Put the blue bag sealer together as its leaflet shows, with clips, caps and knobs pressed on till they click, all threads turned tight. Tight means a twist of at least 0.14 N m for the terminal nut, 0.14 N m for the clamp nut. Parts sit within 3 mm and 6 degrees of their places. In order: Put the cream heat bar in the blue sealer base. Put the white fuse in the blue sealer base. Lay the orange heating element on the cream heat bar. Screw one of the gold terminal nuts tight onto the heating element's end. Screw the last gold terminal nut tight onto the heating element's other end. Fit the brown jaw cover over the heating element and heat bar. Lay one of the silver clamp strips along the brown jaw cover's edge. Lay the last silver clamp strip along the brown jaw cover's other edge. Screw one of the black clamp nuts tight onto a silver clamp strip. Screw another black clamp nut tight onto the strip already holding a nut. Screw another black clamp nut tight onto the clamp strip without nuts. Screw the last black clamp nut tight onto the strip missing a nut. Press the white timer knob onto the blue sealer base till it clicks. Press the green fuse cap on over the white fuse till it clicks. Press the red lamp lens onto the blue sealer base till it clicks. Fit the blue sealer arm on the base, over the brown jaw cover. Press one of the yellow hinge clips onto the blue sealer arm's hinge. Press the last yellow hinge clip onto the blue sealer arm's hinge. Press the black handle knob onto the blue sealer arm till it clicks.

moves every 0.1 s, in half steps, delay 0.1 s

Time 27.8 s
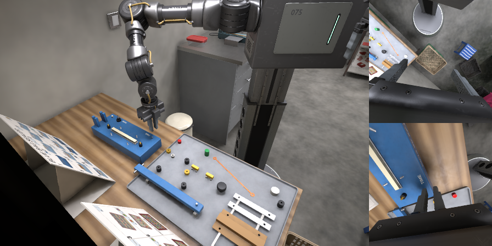C540 R463656424499600500571500570015e448549470 L633565397500600500600500495110e695480387

R631518427499508498500
R631520427501510497500
R631520427500510500500
R630520425500510500500e554540327
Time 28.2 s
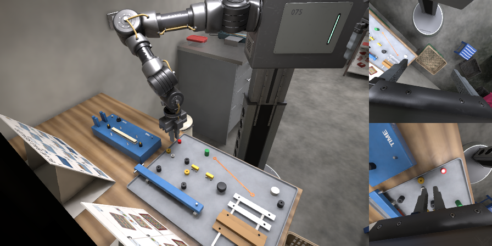C540 R487660410500600500575500566015e449554443 L632565397500600500600500495110e695480387

R629522428500508500500e571538330
R628524426499508498500
R629526428500508500500
R626528430500508500500
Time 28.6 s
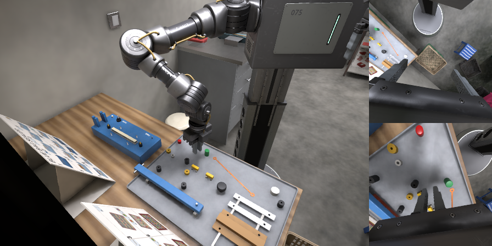C540 R511664396500600500579500562015e461562411 L633565397500600500600500495110e695480387

R622530431500508500500
R612532439500508500500e603534407
R587532451499506498500e584526435
R560530467499504498500e559522461
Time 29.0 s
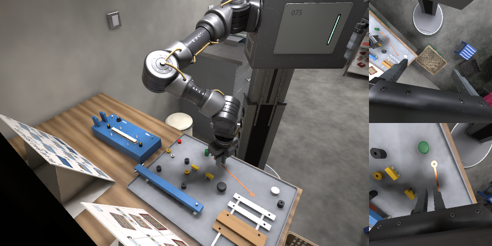C540 R534670384499600500582500557015e481570389 L633565397500600500600500495110e695480387

R528520484
R511508495
hold
R500500500
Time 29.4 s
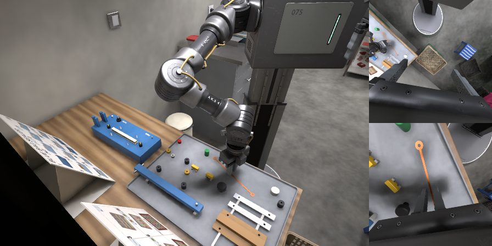C540 R542674379500600500583500556015e489573383 L633565397500600500600500495110e695480387

hold
hold
hold
hold
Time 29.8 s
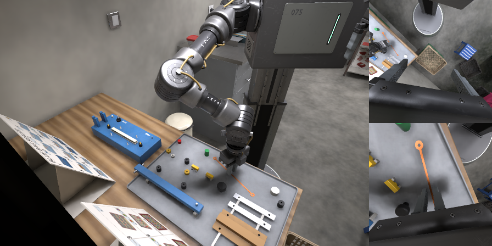C540 R542674379500600500583500556015e489573383 L633565397500600500600500495110e695480387

hold
R500506500506500504500
R502512499511500508500
R502516499
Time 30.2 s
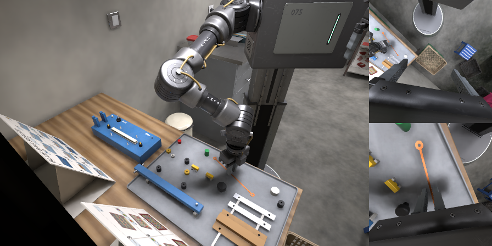C540 R542674379500600501583500556015e489573383 L632565397500600500600500495110e695480387

R502516499
hold
hold
hold
